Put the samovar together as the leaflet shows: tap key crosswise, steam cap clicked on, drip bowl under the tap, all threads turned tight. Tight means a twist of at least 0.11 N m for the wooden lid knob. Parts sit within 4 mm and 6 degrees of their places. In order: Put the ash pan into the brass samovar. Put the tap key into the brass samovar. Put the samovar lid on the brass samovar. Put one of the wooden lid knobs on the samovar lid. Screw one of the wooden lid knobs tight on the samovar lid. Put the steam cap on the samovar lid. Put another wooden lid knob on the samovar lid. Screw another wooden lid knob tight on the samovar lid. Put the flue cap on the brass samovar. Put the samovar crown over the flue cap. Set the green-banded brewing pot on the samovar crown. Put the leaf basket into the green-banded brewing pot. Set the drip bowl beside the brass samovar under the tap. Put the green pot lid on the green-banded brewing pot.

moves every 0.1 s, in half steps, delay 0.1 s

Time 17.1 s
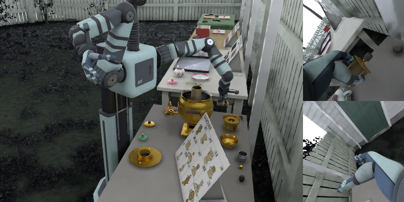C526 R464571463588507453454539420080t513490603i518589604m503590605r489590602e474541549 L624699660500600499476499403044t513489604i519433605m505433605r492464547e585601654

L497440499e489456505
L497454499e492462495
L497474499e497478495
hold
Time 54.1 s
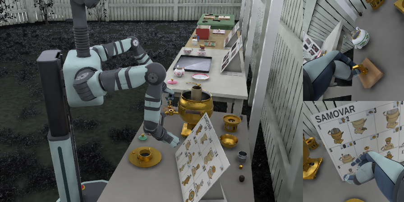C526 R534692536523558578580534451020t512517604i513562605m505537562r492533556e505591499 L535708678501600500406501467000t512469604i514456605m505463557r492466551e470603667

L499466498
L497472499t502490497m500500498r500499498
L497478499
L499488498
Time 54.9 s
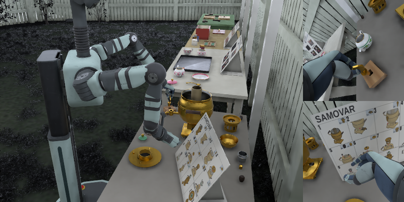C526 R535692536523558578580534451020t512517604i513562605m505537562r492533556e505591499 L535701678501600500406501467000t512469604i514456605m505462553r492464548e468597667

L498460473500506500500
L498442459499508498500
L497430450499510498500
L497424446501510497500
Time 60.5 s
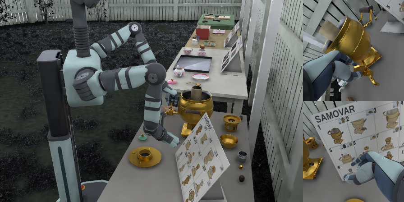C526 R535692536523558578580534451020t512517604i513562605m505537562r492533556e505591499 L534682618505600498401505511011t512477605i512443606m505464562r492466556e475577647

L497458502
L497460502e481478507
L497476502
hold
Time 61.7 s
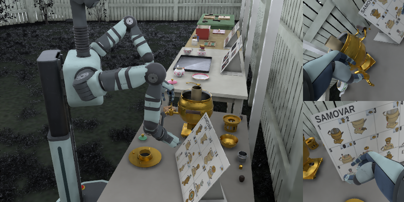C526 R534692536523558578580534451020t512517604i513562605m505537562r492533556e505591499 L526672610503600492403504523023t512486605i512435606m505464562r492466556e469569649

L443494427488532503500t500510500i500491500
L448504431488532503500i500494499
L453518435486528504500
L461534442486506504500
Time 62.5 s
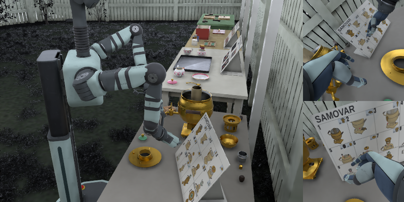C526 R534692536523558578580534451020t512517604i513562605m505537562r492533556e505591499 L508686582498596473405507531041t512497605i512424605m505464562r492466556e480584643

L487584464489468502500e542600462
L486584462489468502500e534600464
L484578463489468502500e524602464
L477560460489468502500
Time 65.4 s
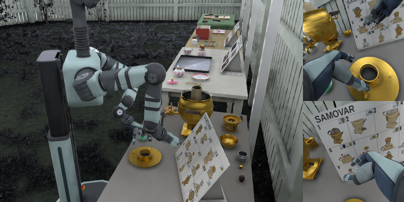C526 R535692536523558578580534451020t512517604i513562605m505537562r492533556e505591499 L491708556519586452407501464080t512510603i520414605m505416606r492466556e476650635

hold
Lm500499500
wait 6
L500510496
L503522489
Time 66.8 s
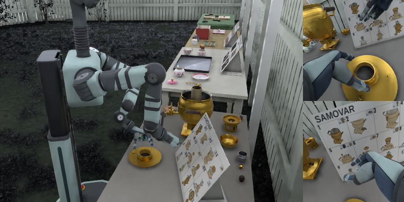C526 R535692536523558578580534451020t512517604i513562605m505537562r492533556e505591499 L492715552520586452407501464080t512511603i520412605m506411605r492466556e480646626

L504526491
L501520494
L501514497
L499510498
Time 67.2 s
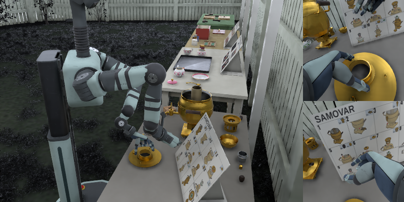C526 R534692536523558578580534451020t512517604i513562605m505537562r492533556e505591499 L494721549520586452407501464080t512511603i520412605m506411605r492466556e481645620

hold
L497500499
hold
hold
hold
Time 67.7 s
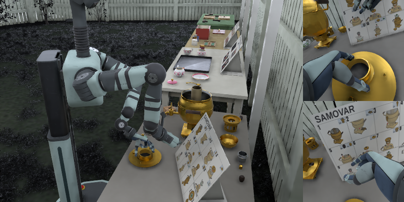C526 R535692536523558578580534451020t512517604i513562605m505537562r492533556e505591500 L494723549519586452407501464080t512511603i520412605m506411605r492466556e481645618

hold
Lt500493501i500502500m500502500
Lt500490501i500505500m500505500
Lt500491501i500504500m500505500
Lt500492501i500501499m500505500
Lt500493500i500494498m500505500
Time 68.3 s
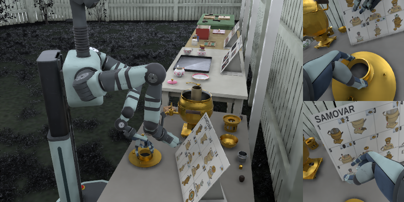C526 R535692536523558578580534451020t512517604i513562605m505537562r492533556e505591499 L494723549520586452407501464071t512501604i520419607m505415605r492466556e481645618

Lt500498500m500505500
Lm500505500
Lt501493501i500498500m500503501
L498500501t501481500i500504501m500509500r500500498
Lt502470497i500510502m499514499
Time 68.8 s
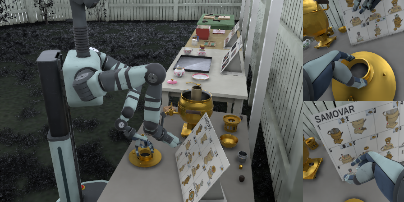C526 R534692536523558578580534451020t512517604i513562605m505537562r492533556e505591499 L494723549520586452407501464068t513498604i519417606m506418605r492466555e481645618

L498498501t502469496i500512502m499517498r500500497
L499492503m499519498
L499484503498500501500t501471496i499512502m499520498r500500498
L498476501i499513502m500517499r500500498
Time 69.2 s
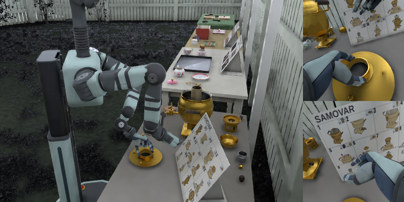C526 R535692536523558578580534451020t512517604i513562605m505537562r492533556e505591499 L494722549520586452407501464063t513495605i520418606m505420605r492466552e481645619

L500470500r500500498
L497472499
L498478501r500500498
L498486501
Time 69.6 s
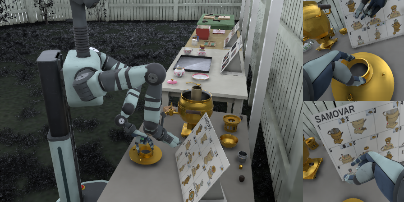C526 R534692536523558578580534451020t512517604i513562605m505537562r492533556e505591499 L494717549519585452407501464063t512495605i520419607m505420605r492466550e480646623

hold
Lt503472496i498512502r500499498
L497498502
L498494504
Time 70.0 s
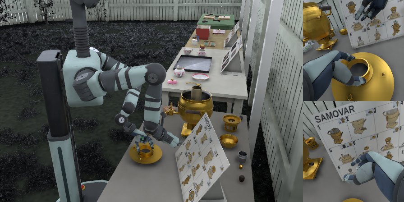C526 R535692536523558578580534451020t512517604i513562605m505537562r492533556e505591499 L494716549519585452407500464063t512495605i520419607m505420605r492465548e480646624

L503476512500506500500
L508454521500514500500r500499499
L515432531499520498500
L519418538499522498500
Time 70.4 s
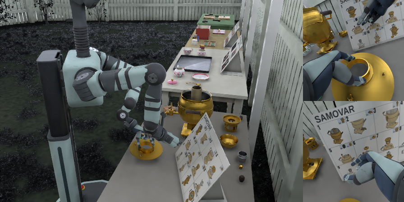C526 R535692536523558578580534451020t512517604i513562605m505537562r492533556e505591499 L495709552516585450405501470063t512495605i520419607m505420605r492464547e481643628

L521410541500524500500
L521410541500526500500
L520410539500526500500
L520410539498526501500
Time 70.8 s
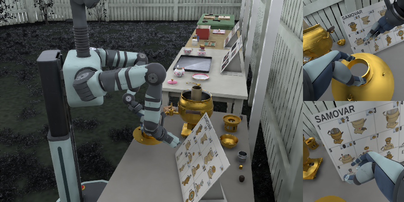C526 R535692536523558578580534451020t512517604i513562605m505537562r492533556e505591499 L500691560507585448401501488063t513495605i520419607m505420605r492464547e484623642

L520410539498526501500
L519412542499526498500
L518412541499524498500
L520410539500524500500
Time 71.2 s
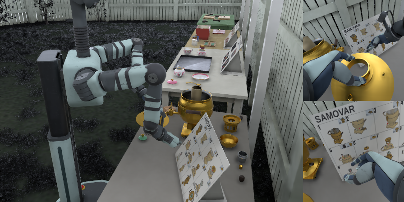C526 R535692536523558578580534451020t512517604i513562605m505537562r492533556e505591499 L504672569497585448400501508063t513495605i520419607m505420605r492464547e477603657

L522410538500526500500
L522412538498526501500
L520412539498526501500
L521412541500526500500
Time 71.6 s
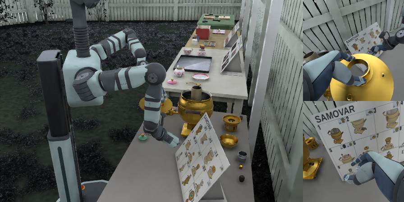C526 R534692536523558578580534451020t512517604i513562605m505537562r492533556e505591499 L509653577487585449404501527062t513495605i520419607m505420605r492464547e465591669

L522414543500526500500
L523416545500522500500
L527418547497506499500t501472495i498511501m502516498
L527422551497492499500e472486512
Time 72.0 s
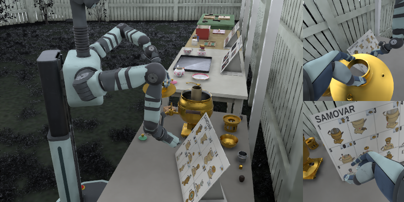C526 R535692536523558578580534451020t512517604i513562605m505537562r492533556e505591499 L514635587479585452409502542062t513495605i520419607m505420605r492464547e456584673

L530428556500482500500
L532432560500476500500
L535434561500472500500
L538440561500472500500
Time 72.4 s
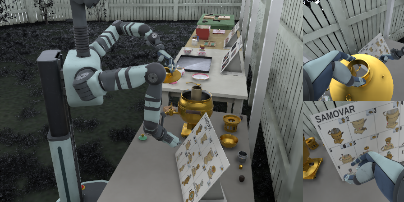C526 R534692536523558578580534451020t512517604i513562605m505537562r492533556e505591499 L521620599486585448404502529062t511496604i520421607m506420605r492464547e450580675

L546454556499470498500
L556474548499468498500t504470496i498509501
L561506533500466500500
L563532518502464499500
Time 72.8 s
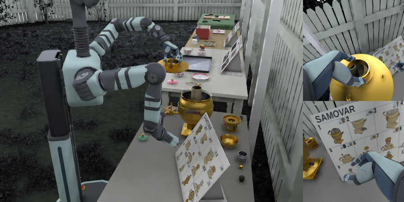C526 R534692536523558578580534451020t512517604i513562605m505537562r492533556e505591499 L533612611499584446400503506062t511496604i520421607m506420605r492464547e448577675

L563552503501466497500
L563562496501468497500
L562568494499468498500e559526470
L562566494499468498500e559528466
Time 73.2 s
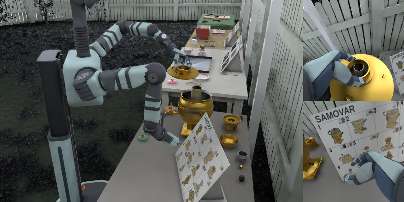C526 R535692536523558578580534451020t512517604i513562605m505537562r492533556e505591499 L550626611514584448402503478062t512496604i520421607m506421605r492464547e459580668

L563566496501468497500e561528458
L561564495501470497500e559530454
L548552494499474498500e550530459
L535536495500482500500e537520465
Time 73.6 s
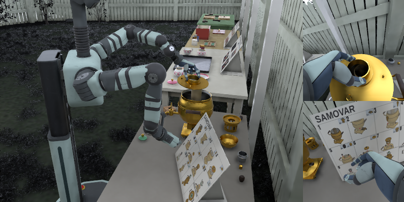C526 R535692536523558578580534451020t512517604i513562605m505537562r492533556e505591499 L563638611525584451409504460062t512496604i520421607m506421605r492464547e468584662

L515516498502490499500
L502502499
hold
hold
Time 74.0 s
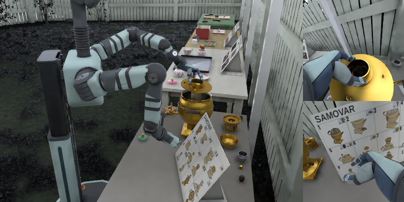C526 R535692536523558578580534451020t512517604i513562605m505537562r492533556e505591499 L566642610528584454411504454062t512496604i520421607m506421605r492464547e473586657

hold
hold
Lt504470496i497508501m501515499
L497496499
hold
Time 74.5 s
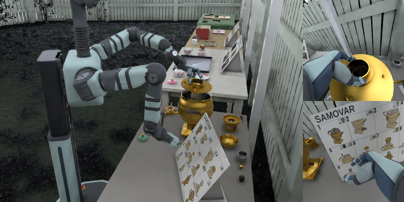C526 R535692536523558578580534451020t512517604i513562605m505537562r492533556e505591499 L566642610528584454411504454062t513496605i519421607m505421605r492464547e473586657

hold
L497500499494500494500
L497502499491500489500
L497512502491500489500
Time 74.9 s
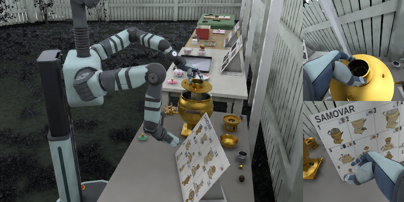C526 R535692536523558578580534451020t512517604i513562605m505537562r492533556e505591499 L567642610530582451412505454062t513496605i519421607m505421605r492464547e473587658

L497520502491500489500
L497530499
L497538499
L497538499499500498500
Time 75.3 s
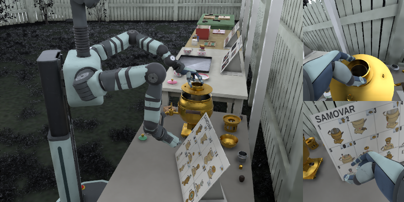C526 R534692536523558578580534451020t512517604i513562605m505537562r492533556e505591499 L567648610535578447412508453062t513496605i519421607m505421605r492464547e472592662

L496536500
L496526500
L496518500
L496514498
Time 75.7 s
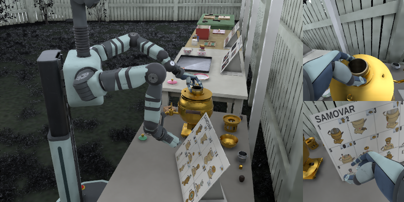C526 R535692536523558578580534451020t512517604i513562605m505537562r492533556e505591499 L567654610536577447412509453062t513495605i519420607m505420605r492464547e473596662

L496512498
Lt501471495
hold
hold
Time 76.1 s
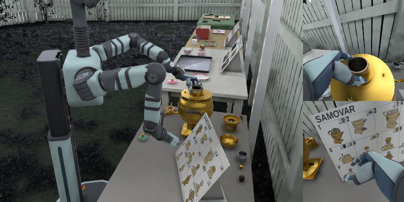C526 R534692536523558578580534451020t512517604i513562605m505537562r492533556e505591499 L567656610536577447412509453063t513495605i519420607m505420605r492464547e473597662

L495498496
L495492496
L495482496
L495472496
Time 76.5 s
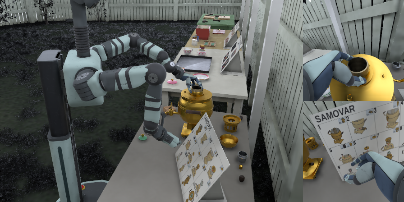C526 R535692536523558578580534451020t512517604i513562605m505537562r492533556e505591499 L567655610535577447412508453062t513495605i518420607m505420605r492464547e473597662

L495466496
L496470500
L498472501
L498472501
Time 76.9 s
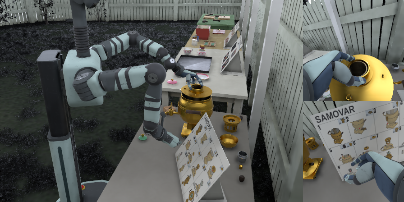C526 R534692536523558578580534451020t512517604i513562605m505537562r492533556e505591499 L567649610535577447412508453062t512495604i519420607m505420606r492464547e472593662

L498472501e500498500
L497472499e498498501
L496476500t501472496i499509501m501516498e501492497
L497480499
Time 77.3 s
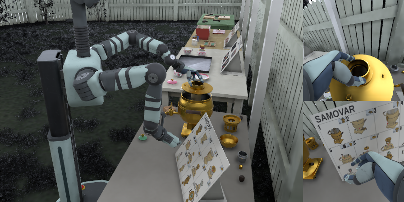C526 R535692536523558578580534451020t512517604i513562605m505537562r492533556e505591499 L567644610535577447412508453062t512495604i519420607m505420606r492464547e471592662

hold
hold
hold
L494500501496498498500
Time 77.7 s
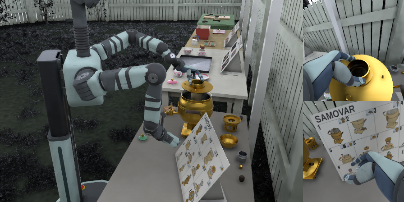C526 R535692536523558578580534451020t512517604i513562605m505537562r492533556e505591499 L567643610535577447412508453062t511495604i519421607m505420605r492464547e471591662

L492506503492496498500
L495522503493496497500
L498536501
L497546499t504471496
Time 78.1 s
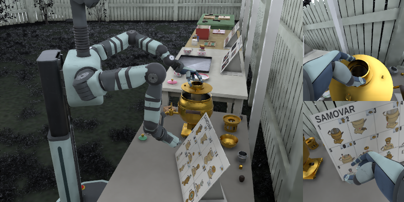C526 R534692536523558578580534451020t512517604i513562605m505537562r492533556e505591499 L566647610537575445413508451062t511495604i519421607m505420605r492464547e471593663

L497542499
L496530500
L496518500
L494512499
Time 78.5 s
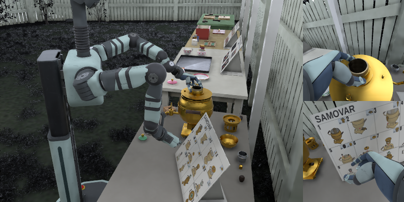C526 R535692536523558578580534451020t512517604i513562605m505537562r492533556e506591499 L567654610538574445413508451062t512495605i519421607m505420605r492464547e472597663

L494512499
hold
hold
hold
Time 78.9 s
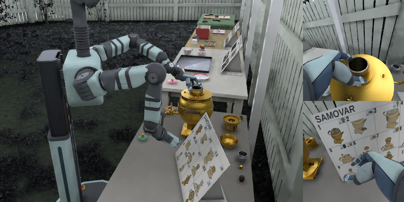C526 R535692536523558578580534451020t512517604i513562605m505537562r492533556e506591499 L567656611538574445413508451062t513495605i519420607m506420605r492464547e472598663

L495506496t501485499i499504501m500508500
Lt499500500i500499500m500501500
Lt500501500m500499500
hold
Lt500501500i500499500m501500500
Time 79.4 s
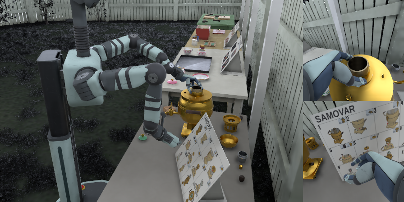C526 R535692536523558578580534451020t512517604i513562605m505537562r492533556e506591499 L567656610538574445413508451066t512497604i520418607m505418605r492464547e472598663

Li499500500m500499500
Lt500505500i499500500m500496500
Lt500510500i500497499m500491500r500501504
Lt500513499i501495499m500493500r500502506
Li501494498m500497500r500502506
Lt500504499i501495498r500501505
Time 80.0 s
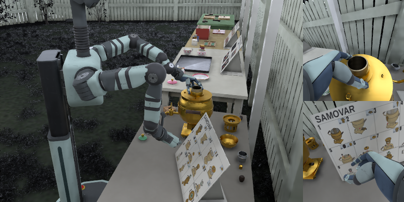C526 R534692536523558578580534451020t512517604i513562605m505537562r492533556e505591499 L566657610538574445413508451080t512507604i519415606m506410606r492465550e472598663

Li500498499
Lr500500502
hold
hold
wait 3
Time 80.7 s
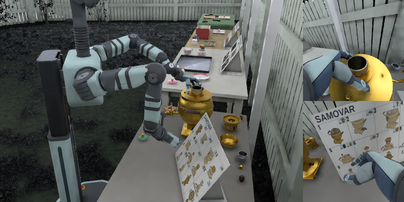C526 R534692536523558578580534451020t512517604i513562605m505537562r492533556e506591499 L566657610538574445413508451080t512511603i520411604m506410605r492466555e472598663

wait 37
R497482499 L497486502t500492502i500507502m500503500
R499462498 L493474507t500489502i500511502m500507500
R499444498 L482458521t500487501i500513501m500510500
R497432499 L471450537t500489500i500511500m500511500
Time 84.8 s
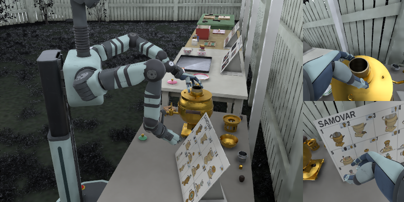C526 R535685536523558578580534451020t512517604i513562605m505537562r492533556e503584499 L565652612538575445413508451069t512501605i520422606m506417605r492466555e470596665

R496424500 L459462556503494505500t500491500i500509500m500511500
R498426501 L452480567506488510500t500496500i500504500m500511500e457486534
R500440500 L450490571507488512500t500495500i500503500m500505500
R500456500 L451492573507486512500i500503500m500505500
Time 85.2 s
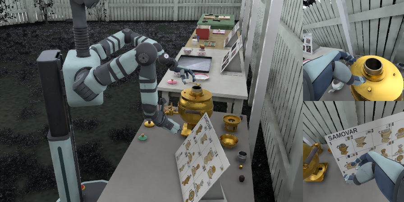C526 R534671536523558578581534451020t512517604i513562605m505537562r492533556e497571500 L557647624537578449416505446051t512493605i520429606m506429606r492466555e463592671

R499476498 L453492572506486510500
L452494570506486510500t500498500
R497498499 L450494571507486512500t501488498i500506499m500507498r500500498
L450494571507486512500t500501500i500500499m500501500r500500501
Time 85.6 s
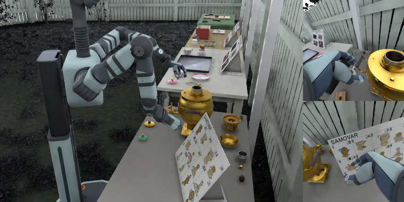C526 R535667536523558578580534451020t512517604i513562605m505537562r492533556e493565501 L547646640536583457422502438044t512489605i520432606m506432605r492466555e453590678

L450494571507486512500t500502500i500499500m500499500r500500501
L452494570507486512500
L452494570507486512500
L452494570507486512500e466510517
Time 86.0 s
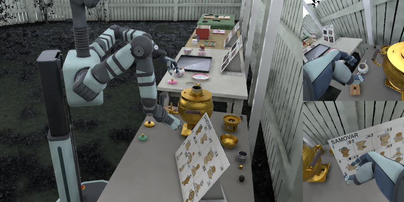C526 R534667536523558578581534451020t512517604i513562605m505537562r492533556e493565501 L537645656533588465429499430043t512489605i520432605m506433605r492466556e443589682

L450494571507486512500e465510515
L452496570507488512500
L459494556506490510500
L470494540504492507500
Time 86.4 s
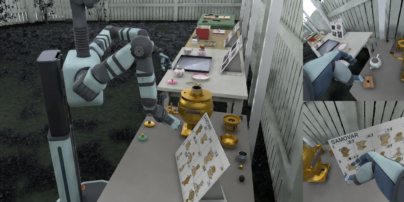C526 R534667536523558578581534451020t512517604i513562605m505537562r492533556e493565501 L526644673528592473436497423044t512489605i520432606m506433605r492466556e433590686

L483498522502494503500
hold
L499498498
hold
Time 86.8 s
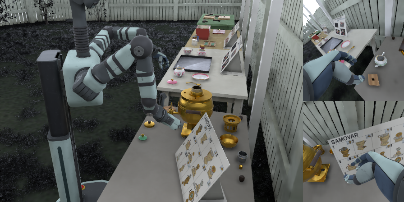C526 R534667536523558578580534451020t512517604i513562605m505537562r492533556e493565501 L524644677527593475439496421044t512489605i520432606m506433605r492466556e432591686

hold
hold
hold
L498498497
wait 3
B501501498
B504504490
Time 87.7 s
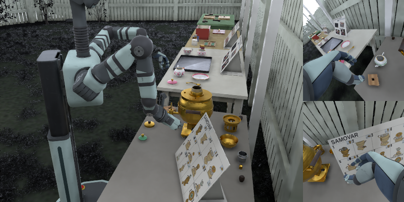C526 R534667536523558578581534451020t512517604i513562605m505537562r492533556e493565501 L524644676527593475439496421044t512489605i520432606m506433605r492466556e432591686

L499498498 B508509480
B513513469
B518517459
B522521450
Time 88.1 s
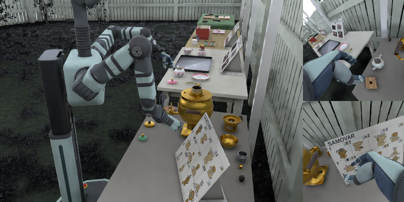C526 R535667532529558576577534446020t512517604i513562605m505537562r492533556e492565500 L535644672525593473433497426044t512489605i520432606m506433605r492466556e448591690

B525524442
B528527434
B531529429
B533530425
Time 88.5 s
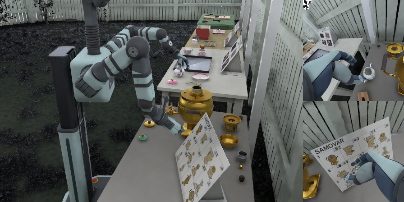C526 R538667523540558571567534434020t512517604i513562605m505537562r492533556e489565498 L559644662521593469422496437044t512489605i520432606m506433605r492466556e472591693

B535531422
B535532420
B535532420
L496496498502500499500 B534531422
